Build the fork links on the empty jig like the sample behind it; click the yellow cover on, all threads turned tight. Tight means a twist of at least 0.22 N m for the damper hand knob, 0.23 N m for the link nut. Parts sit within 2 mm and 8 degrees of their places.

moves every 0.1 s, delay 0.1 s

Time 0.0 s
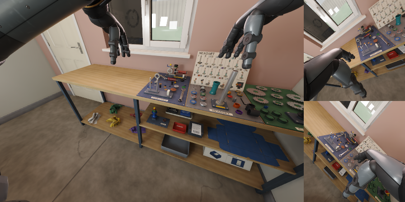C536 R558522326500600500515500599096t517487622i529606624m506607625r482607621e613520252 L469526353500600501485501401096t517513622i529394623m506393625r482393621e399527290

hold
R499500500
R497501500500500502500
R492503499499499505500
R487505498499499509500
R481506497498499513500
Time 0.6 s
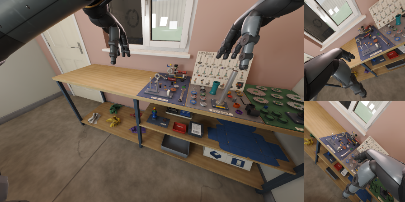C536 R556523325495600499514501599096t517487622i529606624m506607625r482607621e613520252 L469527353500600501485501401096t517513622i529394623m506393625r482393621e399527290

R476506495496499517500
R471506492495499521500e505512504
R468504490493499525500e507516504
R466501487491500528500e507516502
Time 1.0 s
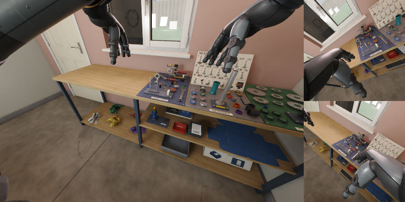C536 R544525323468595494511510599096t517487622i529606623m506607625r482607621e615524253 L469527353500600501485501401096t517513622i529394623m506393625r482393621e399527290

R465496485488502532500e507516501
R465491482484503535500e508518500
R468484481479504538500e509519498
R473477481475506540500e509521497
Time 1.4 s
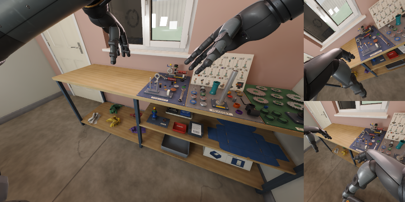C536 R527522315429567479503534594096t517487622i529606623m506607625r482607621e618530254 L469526353500600501485501401096t517513622i529394623m506393625r482393621e399527290

R479469483470507542500e509522496
R487464486466508542500e509523495
R497460492461508543500e509522492
R507459499455507544500e509523490
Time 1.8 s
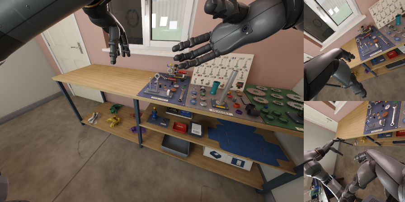C536 R519506308404502472481568571096t517487622i529606623m506607625r482607621e621539252 L469526353500600501485501401096t517513622i529394623m506393625r482393621e399528290

R515464506451507543500e508523488
R513476509446507540500e508522485
R508490510441505537500e508519482
R506504512437504535500e506517482
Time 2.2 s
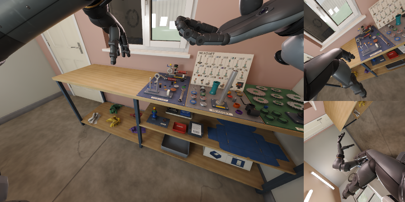C536 R524490313427434516434575508096t517487622i529606623m506607625r482607621e625550245 L469527353500600501485500401096t517513622i529394623m506393625r482393621e398528290

R506518517434504534500e506515480
R506534520431504534500e505513479
R504550519430505533500e504511479
R512557524434510531500
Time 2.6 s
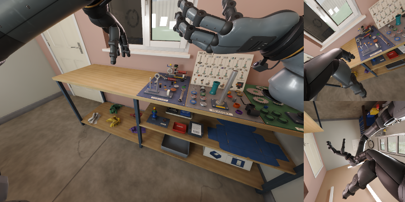C536 R528501322457450576410524465096t517487622i529606623m506607625r482607621e627554239 L469527353500600501485500401096t517513622i529394623m506393625r482393621e399528290

R537552540444519529500
R559548550453525525500e502510488
R566553546456526522500e502512491
R562562532457525519500e502511491
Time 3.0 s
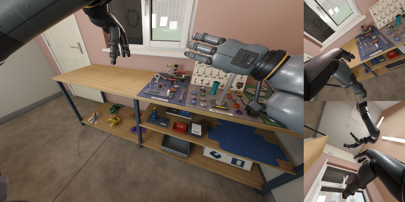C536 R546526340492514599406465497096t517487622i529606623m506607625r482607621e628558232 L469527353500600501485501401096t517513622i529394623m506393625r482393621e399528290

R555566516459522516500e501510490
R547566502460520514500e501509491
R539564492462517513500e500508493
R531559484464515511500e500505492
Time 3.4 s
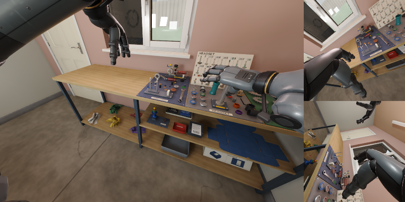C536 R570560343509574567426460554096t517487622i529606623m506607625r482607621e628564227 L469527353500600501485501401096t517513622i529394623m506393625r482393621e399528291

R523552478467512510500e500502491
R517544474470510508500e500503493
R513537473474508507500
R509530474477506506500
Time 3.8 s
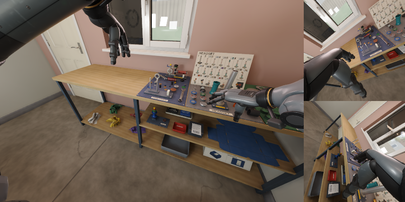C536 R578581332505596527440481578096t517487622i529606623m506607625r482607621e628566223 L469527353500600501485501401096t517513622i529394623m506393625r482393621e399528290

R507524477481504505500
R505518480485503504500
R503512485488502503500
R501507490492501501500
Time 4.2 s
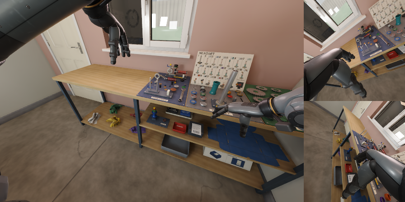C536 R580589323500600506445495583096t517487622i529606623m506607625r482607621e628567221 L469526353500600501485501401096t517513622i529394623m506393625r482393621e399527290

R500503495
R500501498499500500500
hold
hold
hold
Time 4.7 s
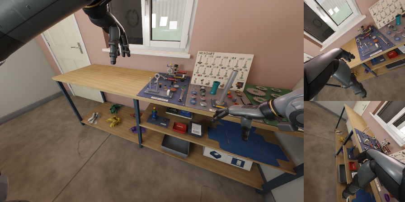C536 R580590321499600501445499584096t517487622i529606623m506607625r482607621e628567221 L469526353500600501485501401096t517513622i529394623m506393625r482393621e399527290

R500499500 L500499500
R500494500e500494500 L500494500e500494500
R500487500e500487500 L500487500e500487500
R500480500e500481501 L500480499e500481500
R500476500e500479501 L500476499e501478501
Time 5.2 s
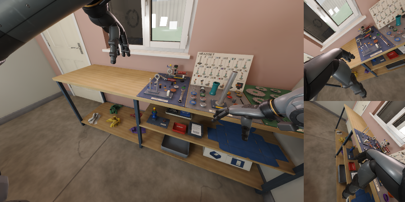C536 R580590321500600501445499584096t517487622i529606623m506607625r482607621e628567221 L469526353500600501485500401096t517513622i529394623m506393625r482393621e399527290

R500473500e500476501 L500473500e502476501
R500476500e500477501 L500476500e501478500
R500480500e500480500 L500480500e500480500
R500480500e500480500 L500480500e500480500
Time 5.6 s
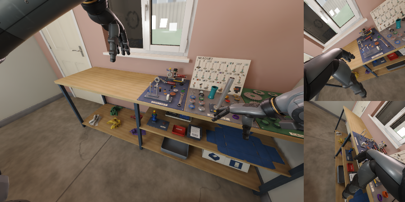C536 R580588321500600501445499584096t517487622i529606623m506607625r482607621e628566222 L469525353500600501485501401096t517513622i529394623m506393625r482393621e399527291

R499481500e500480500 L500481500e499480500
R500478500e500479500 L500478500e500479500
R500479500e500479500 L500479500e500479500
R500480500e500479500 L500480499e499479500
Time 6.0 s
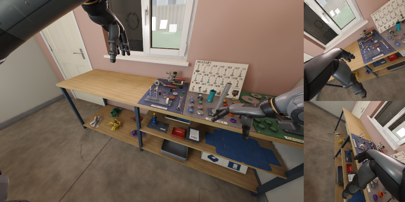C536 R580589321500600501445499584096t517487622i529606623m506607625r482607621e628566222 L469525353500600501485501401096t517513622i529394623m506393625r482393621e399527291

R500479500e500479500 L500479499e499479500
R500479500e500478499 L499479500e499478499
R500483500e500480499 L500483500e498480498
R500491499e500487498 L500491500e498487499
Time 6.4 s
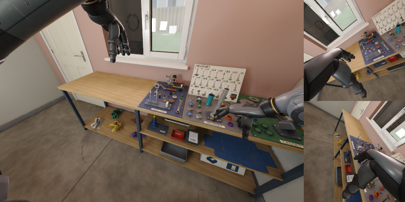C536 R580589321500600501445499584096t517487622i529606623m506607625r482607621e628566221 L469525353500600501485501401096t517513622i529394623m506393625r482393621e399526291

L500497500
hold
hold
hold
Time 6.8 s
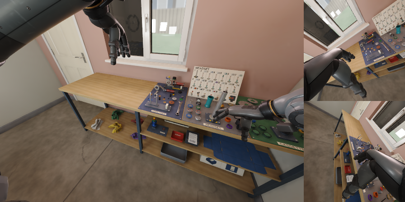C536 R580591321499600501445499584096t517487622i529606623m506607625r482607621e628567221 L469527353500600501485501401096t517513622i529394623m506393625r482393621e398528290

R500499500
B501500503
B506500513
B513500530
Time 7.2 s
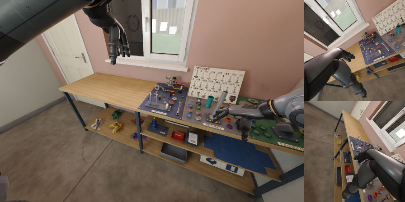C536 R580590321499600501445499584096t517487622i529606623m506607625r482607621e628567221 L469527353500600501485501401096t517513622i529394623m506393625r482393621e399528291

R498500503 L498501503 B519501547
L497502504 B524501560
B529502568
L498500500 B530502570
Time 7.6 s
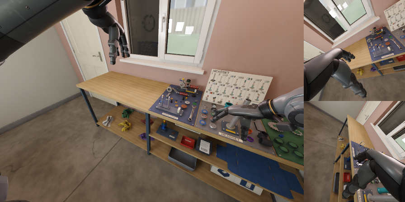C536 R580590321499600501445499584096t517487622i529606623m506607625r482607621e628567217 L469527353500600501485501401096t517513622i529394623m506393625r482393621e400528291

B530502570
B528502565
B525502557
B519501545
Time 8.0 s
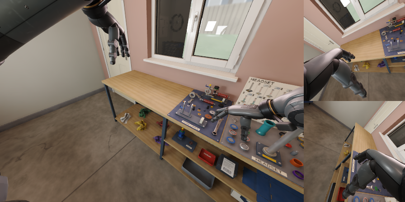C536 R580590321500600500445499584096t517487622i529606623m506607625r482607621e628566221 L469527353500600500485500401096t517513622i529394623m506393625r482393621e398528290

B513501529
R501499497 B507500513
R502499496 L503498497 B507500502
B514500498
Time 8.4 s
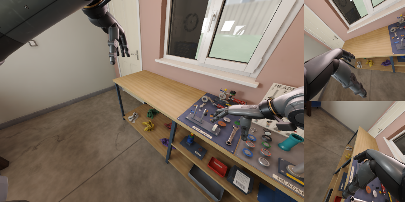C536 R580590321500600501445499584096t517487622i529606623m506607625r482607621e628567222 L469527353500600501485501401096t517513622i529394623m506393625r482393621e399528291

B527500498
B540500499
B550500500
B557500500
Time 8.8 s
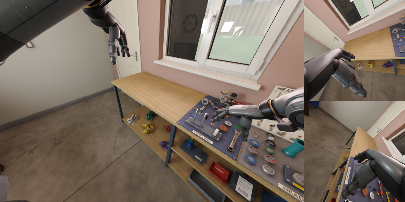C536 R580590321500600501445499584096t517487622i529606623m506607625r482607621e628567221 L469527353500600501485501401096t517513622i529394623m506393625r482393621e399528291

B562500500
B565500499
B564500499
B560500499
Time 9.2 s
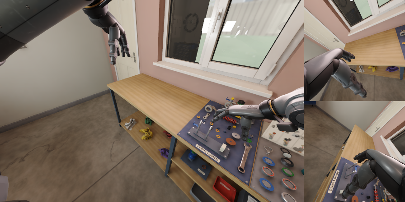C536 R580590321500600501445499584096t517487622i529606623m506607625r482607621e628567221 L469527353500600501485501401096t517513622i529394623m506393625r482393621e398528290

B555500500
R500499498 B547500500
B536500500
B524500500
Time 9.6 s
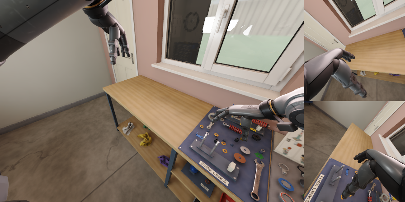C536 R580591320499600500445500584096t517487622i529606623m506607625r482607621e628567220 L469527353500600500485500401096t517513622i529394623m506393625r482393621e398528289

B511500500
B504500495
B504500484
B508500470
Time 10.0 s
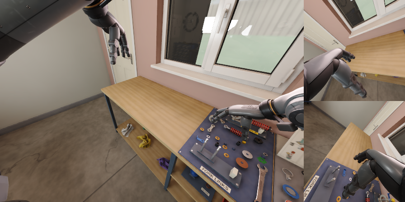C536 R580590321500600501445499584096t517487622i529606623m506607625r482607621e628567222 L469526353500600501485501401096t517513622i529394623m506393625r482393621e398528290

R502501502 L503501503 B512500456
B516499445
R502501501 L503501502 B519499436
B520499430
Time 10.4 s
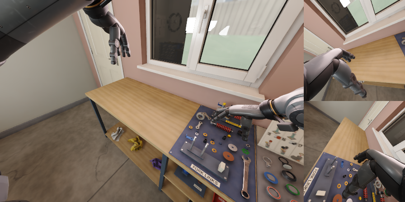C536 R580590320500600501445499584096t517487622i529606623m506607625r482607621e628567223 L470527353500600501485500401096t517513622i529394623m506393625r482393621e397528287

R501500498 B521499425
B522498422
B522498422
B521499427
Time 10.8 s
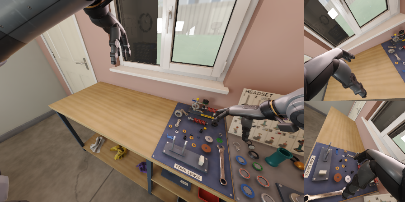C536 R581590320500600501445499584096t517487622i529606623m506607625r482607621e628567224 L470527353500600501485501401096t517513622i529394623m506393625r482393621e397528287

B520499433
B518499440
B514499449
R499499500 L499499499 B511499462
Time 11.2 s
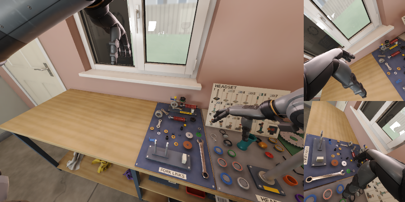C536 R581590320499600501445499584096t517487622i529606623m506607625r482607621e628567222 L470527353500600500485500401096t517513622i529394623m506393625r482393621e397528288

B507500476
B504500490
R497499500 L497500499
hold
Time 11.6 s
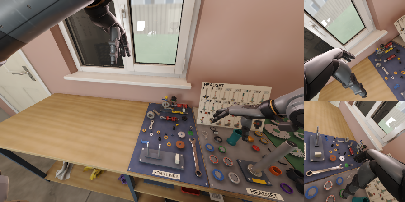C536 R580590321499600501445499584096t517487622i529606623m506607625r482607621e628567221 L470527353499600501485500401096t517513622i529394623m506393625r482393621e399528291

L499500499
R501500499
hold
hold
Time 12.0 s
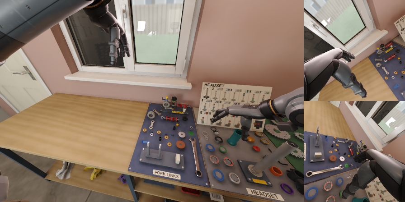C536 R580590321499600501445499584096t517487622i529606623m506607625r482607621e628567221 L469527353500600501485501401096t517513622i529394623m506393625r482393621e398528291

hold
hold
Lm500504500
Lm500524498r501516502
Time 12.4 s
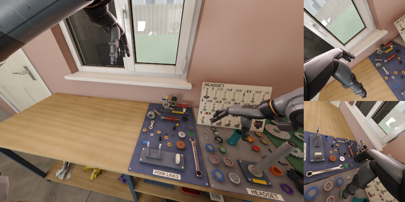C536 R580590321500600501445499584096t517487622i529606623m506607625r482607621e628567221 L470527353500600501485501401096t517513622i529394623m506393625r482393621e399528291

Lm500551481r504543493
Li500501500m500556457r505563466
Lm500537456r503550448
Lm500515472
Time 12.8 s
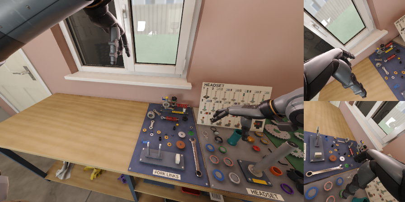C536 R580590321500600501445499584096t517487622i529606623m506607625r482607621e628567221 L469527353500600501485501401074t517513622i529395624m506450596r487448604e399528291

Lm500503491
Lm500501495r500501493
Lt500499500i500504501r500500495
L503506505t500493502i499512502
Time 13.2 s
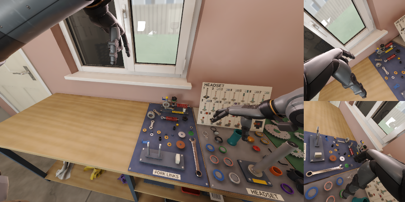C536 R580590321500600501445499584096t517487622i529606623m506607625r482607621e628567221 L469527353500600501485501401071t517513622i529395624m506456577r487460570e399528291

L507514512t500488502i499516499
L511527519499499499500t500486501i499514496
L514537523499499497500i499511490
L514544525499499496500t500494500i499511486
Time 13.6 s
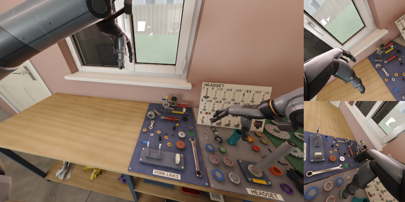C536 R580590321500600501445499584096t517487622i529606623m506607625r482607621e628567221 L473535359501600500486500401051t517502624i527413622m506456575r487460567e400530293

L514546525499499496500i499511489
L514546525499499496500t500499496i500504493
L515546525499498495500t500494492i500503498e505516511
L515546525499498494500t500488484i500502499e506516511
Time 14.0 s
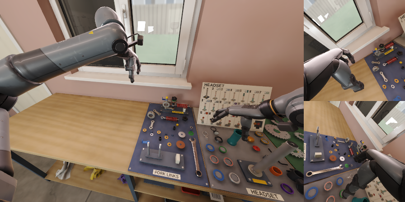C536 R580590321500600501445499584096t517487622i529606623m506607625r482607621e628567221 L480557371508600497488498401039t517495622i527424609m506456575r487460567e402539299

L515546525499498494500t500489486e507517511
L514547525498498494500t500491490i500502500
L514546524498498494500t500498503i500506499m500500499
L514546524499498494500t500499500i500501500
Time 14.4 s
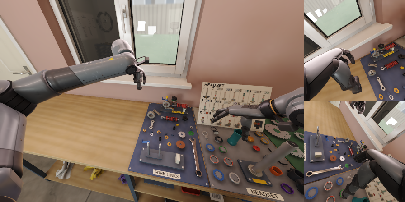C536 R580590321500600501445499584096t517487622i529606623m506607625r482607621e628567221 L486574381515599495490496401026t517483608i526426609m506456575r487460567e405544303

L514546525499498494500t500498499i500499500
L514546525499498494500
L514547525499498494500e516521511
L514547524499498495500
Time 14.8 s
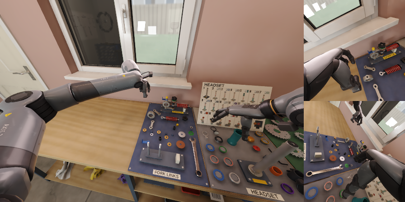C536 R580590321500600501445499584096t517487622i529606623m506607625r482607621e628567221 L493594391524597493492494400023t517481608i526427609m506456575r487460567e410554309

L514546525500498495500
L515546525500498495500
L514546524500498496500
L514546524500498497500
